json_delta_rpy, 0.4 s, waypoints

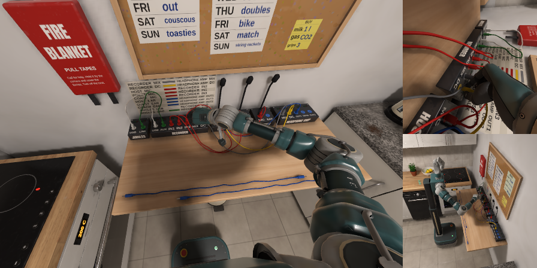R 647 -76 994, 75 -14 -65, 12 99 -7, 1, tips 15 34 125, 16 56 126, 7 44 73, -10 40 65, -22 39 58. Base. Head -7 52. Camera 129 -13 1528, 62 -7 -79, -12 -99 0

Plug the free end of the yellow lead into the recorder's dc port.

{"arm": {"position": {"x": 0.1, "y": -0.1, "z": -0.6}, "grip": 0.00, "thumb": {"thumb_x": 2.0, "thumb_y": 16.8, "thumb_z": -4.9}, "index": {"index_x": 3.1, "index_y": -14.5, "index_z": -5.9}, "middle": {"middle_x": 0.0, "middle_y": 0.0, "middle_z": -5.4}, "ring": {"ring_x": 0.0, "ring_y": -0.1, "ring_z": -4.1}, "little": {"little_x": 0.7, "little_y": 0.2, "little_z": -4.2}}}
